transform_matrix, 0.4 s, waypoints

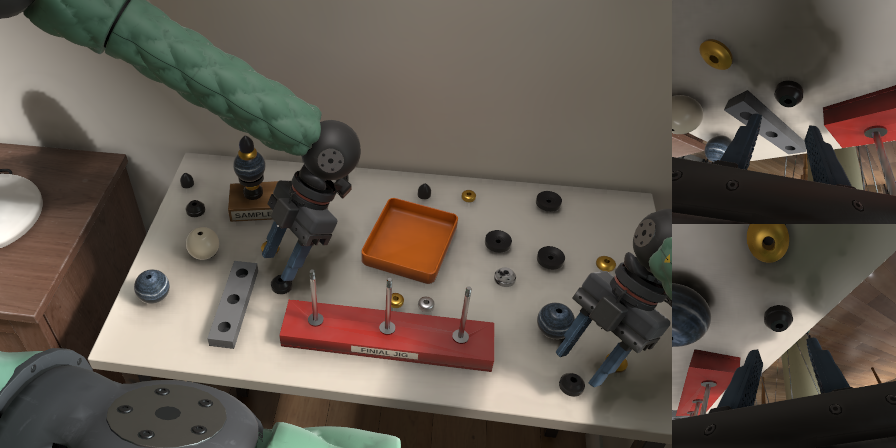R 546 -585 61, -39 32 -86, -63 -78 0, 49. L 614 -115 62, -39 32 -86, -63 -77 0, 49. Base. Camera -78 -430 913, 67 21 -71, 28 -96 -2
right matrix: 0.671 -0.631 -0.390 0.546 -0.543 -0.776 0.320 -0.585 -0.504 -0.003 -0.863 0.061; gripper: 0.049
left matrix: 0.671 -0.633 -0.386 0.614 -0.546 -0.774 0.321 -0.115 -0.502 -0.005 -0.865 0.062; gripper: 0.049
base: 0.000 0.000 0.000

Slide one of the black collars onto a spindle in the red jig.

right matrix: 0.673 -0.630 -0.388 0.547 -0.544 -0.777 0.318 -0.584 -0.501 -0.003 -0.865 0.061
left matrix: 0.671 -0.633 -0.386 0.614 -0.546 -0.774 0.322 -0.113 -0.502 -0.005 -0.865 0.017
